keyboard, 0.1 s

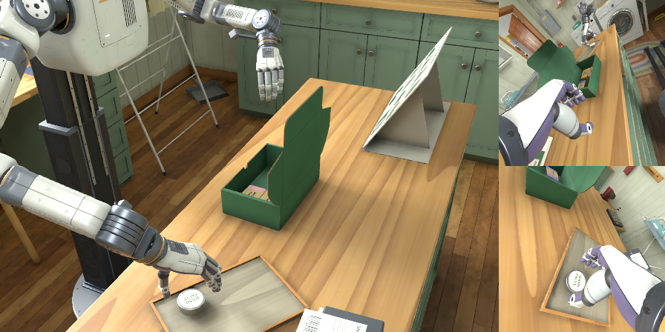R -149 769 742, 0 100 0, 92 0 39, 75, tips 16 2 124, 21 92 125, 4 93 125, -13 94 122, -28 94 108. L 22 670 1410, 0 98 -22, 0 22 97, 48, tips 15 -15 124, 21 -78 125, 4 -78 125, -12 -79 121, -27 -81 109. Base. Camera 1624, -2 55 84, 100 3 0

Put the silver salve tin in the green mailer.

R> f8 x14 thumb 0 -1 0 middle 0 -1 0 L> x1
